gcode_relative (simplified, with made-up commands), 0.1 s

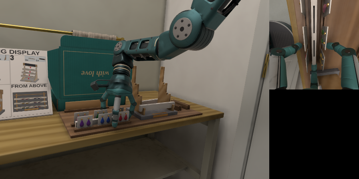R 474 183 33, 12 3 -99, 91 -41 10, 80, tips 0 -48 153, 42 24 153, -42 24 152. Base. Camera -99 390 254, 89 -42 -19, -42 -90 6

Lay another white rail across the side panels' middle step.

G91 G1 X-1.1 Y9.4 Z1.0 A1.5 B0.3 C0.4 S79.6
